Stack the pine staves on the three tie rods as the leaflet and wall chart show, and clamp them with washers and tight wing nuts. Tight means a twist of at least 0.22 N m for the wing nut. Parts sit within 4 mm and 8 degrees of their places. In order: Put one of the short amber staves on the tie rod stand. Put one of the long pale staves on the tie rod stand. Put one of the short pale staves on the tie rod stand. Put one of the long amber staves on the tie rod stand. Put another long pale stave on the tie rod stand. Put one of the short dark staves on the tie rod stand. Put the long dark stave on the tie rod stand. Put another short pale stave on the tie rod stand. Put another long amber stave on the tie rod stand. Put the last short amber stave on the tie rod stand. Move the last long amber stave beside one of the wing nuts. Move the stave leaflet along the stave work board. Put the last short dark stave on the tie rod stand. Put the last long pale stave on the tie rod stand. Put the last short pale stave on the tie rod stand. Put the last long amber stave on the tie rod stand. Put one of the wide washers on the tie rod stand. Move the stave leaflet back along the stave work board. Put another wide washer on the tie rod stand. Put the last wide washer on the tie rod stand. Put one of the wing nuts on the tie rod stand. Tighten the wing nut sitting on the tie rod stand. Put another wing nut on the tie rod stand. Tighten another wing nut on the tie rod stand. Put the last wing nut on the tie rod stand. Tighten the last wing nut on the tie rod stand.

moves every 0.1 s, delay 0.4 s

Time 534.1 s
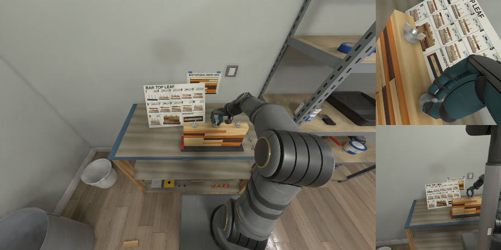C547 R539623366500600499444500583012t511526604i518548604m503552605e544550274 E500547

R499500504500540499500t506508498
R500499504501533500500t507507499i500501501m500496499
R500499503501521500500t508506499
R501499502501510500500
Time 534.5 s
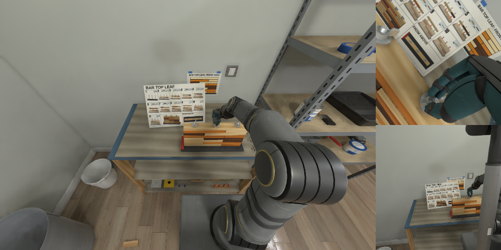C547 R539623366500600499482501598010t509526604i517545603m504553605e543549269 E500547

Rt507507499i500502500
Rt507506499i500503500m499497499
Rt507505500
R501500501500503500500t507504500i500503501
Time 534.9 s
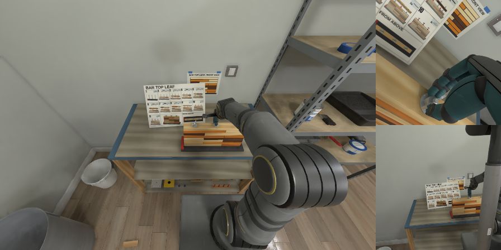C547 R538623367500600500516500599012t506525604i517546604m504553606e541549268 E500547

R501500502500511500500t507505500i500501501
R501500502499521500500t507506499
R502500502499529499500
R502500502500533499500t508505500
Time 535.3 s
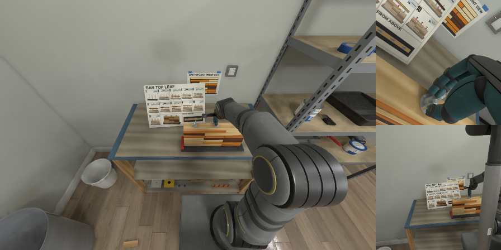C547 R538623367500600500517500599014t506524604i517548604m504553606e541549268 E500547

R503500502501534499500t509504500i500501500m499497499
R503500502501533500500
R503500501500524500500t510504500
R503500500500514500500
